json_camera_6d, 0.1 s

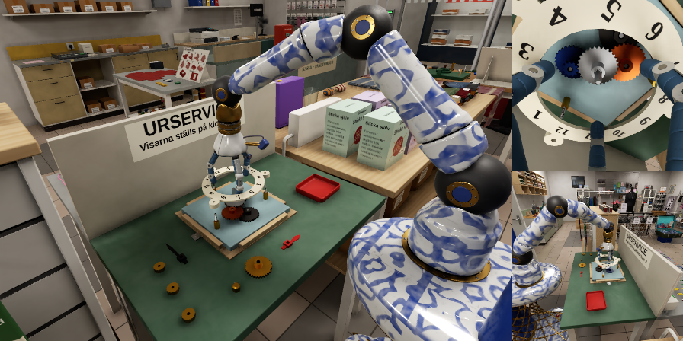R -67 26 822, 1 87 49, -62 39 -68, 96, tips 0 -56 147, 49 28 150, -48 27 150. Base. Camera 549, -2 -87 -49
{"arm": {"position": [-0.067, 0.026, 0.822], "rotation": [0.784, 0.291, -0.548, -0.620, 0.389, -0.681], "gripper": 0.096, "thumb": [0.000, -0.056, 0.147], "index": [0.049, 0.028, 0.150], "middle": [-0.048, 0.027, 0.150]}, "base": [0.000, 0.000, 0.000]}

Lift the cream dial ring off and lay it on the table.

{"arm": {"position": [-0.057, 0.013, 0.833], "rotation": [0.816, 0.263, -0.515, -0.578, 0.407, -0.707], "gripper": 0.142, "thumb": [0.000, -0.101, 0.133], "index": [0.098, 0.060, 0.123], "middle": [-0.098, 0.059, 0.123]}, "base": [0.000, 0.000, 0.000]}
